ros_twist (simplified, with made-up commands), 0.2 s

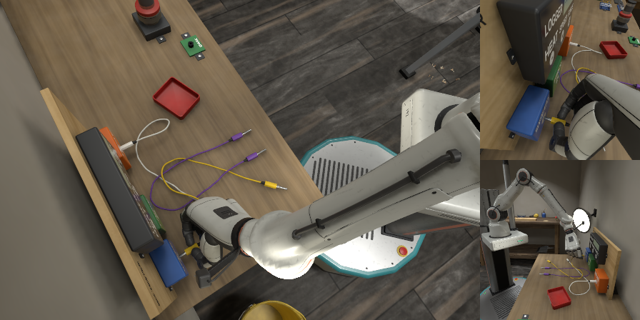R 623 375 36, 18 44 -88, 63 -74 -24, 0, tips 25 51 154, 26 79 157, 9 63 89, -15 61 79, -31 59 72. Base. Camera 574 400 745, -1 -34 -94, -97 -21 9

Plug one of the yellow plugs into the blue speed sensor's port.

twist: {linear: {x: 0.017, y: 0.019, z: 0.000}, angular: {x: 0.00, y: 0.01, z: -0.09}}
gripper: {position: 0.000}
thumb: {thumb_x: 0.001, thumb_y: 0.016, thumb_z: -0.008}
index: {index_x: 0.005, index_y: -0.013, index_z: -0.008}
middle: {middle_x: 0.000, middle_y: 0.000, middle_z: 0.000}
ring: {ring_x: 0.000, ring_y: 0.000, ring_z: 0.000}
little: {little_x: 0.000, little_y: 0.000, little_z: 0.000}
cmd_vel: {linear: {x: 0.000, y: 0.000}, angular: {z: 0.00}}
